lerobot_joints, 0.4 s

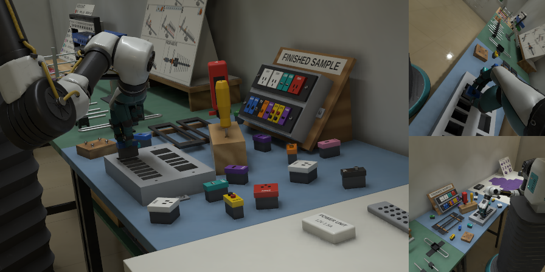R joints -17 25 127 46 -77 -36, 315 -219 85, 0 0 -100, 62 78 0, 18, tips 15 32 124, 23 64 125, 6 64 125, -10 44 56, -22 42 51. Torso joints 443. Base. Camera -865 -1102 455, 84 48 -25, 47 -87 -10
{"j1.pos": -17.0, "j2.pos": 24.6, "j3.pos": 127.4, "j4.pos": 45.7, "j5.pos": -76.7, "j6.pos": -35.5, "grip.pos": 18, "thumb_x.pos": 14.8, "thumb_y.pos": 31.5, "thumb_z.pos": 123.7, "index_x.pos": 23.2, "index_y.pos": 63.9, "index_z.pos": 125.3, "middle_x.pos": 5.6, "middle_y.pos": 64.2, "middle_z.pos": 124.7, "ring_x.pos": -10.0, "ring_y.pos": 43.5, "ring_z.pos": 55.7, "little_x.pos": -22.2, "little_y.pos": 42.0, "little_z.pos": 50.9, "t1.pos": 443.0, "forward.pos": 0.0, "left.pos": 0.0, "turn_left.pos": 0.0}

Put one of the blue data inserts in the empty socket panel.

{"j1.pos": -17.7, "j2.pos": 25.6, "j3.pos": 126.6, "j4.pos": 47.1, "j5.pos": -74.5, "j6.pos": -35.3, "grip.pos": 3, "thumb_x.pos": 16.2, "thumb_y.pos": 46.2, "thumb_z.pos": 119.2, "index_x.pos": 22.2, "index_y.pos": 55.7, "index_z.pos": 123.0, "middle_x.pos": 6.1, "middle_y.pos": 57.6, "middle_z.pos": 122.2, "ring_x.pos": -10.1, "ring_y.pos": 43.7, "ring_z.pos": 55.6, "little_x.pos": -21.8, "little_y.pos": 42.1, "little_z.pos": 51.0, "t1.pos": 443.0, "forward.pos": -0.1, "left.pos": 0.0, "turn_left.pos": 0.0}
